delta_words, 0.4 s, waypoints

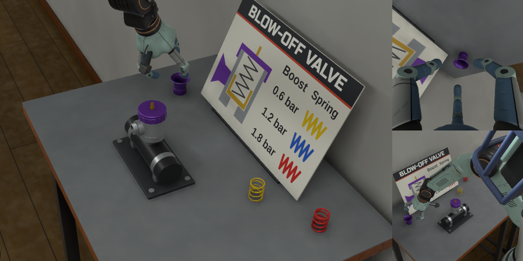R -25 747 1151, 33 89 33, -71 1 70, 70, tips 0 -43 146, 37 22 147, -37 22 147. Base. Camera 857, 3 63 77, 100 -5 0

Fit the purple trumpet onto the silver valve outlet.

R right 7 down 16 away 29 ccw 8 tipright 2 close 1t500499500i500500500m500500500 B500500500
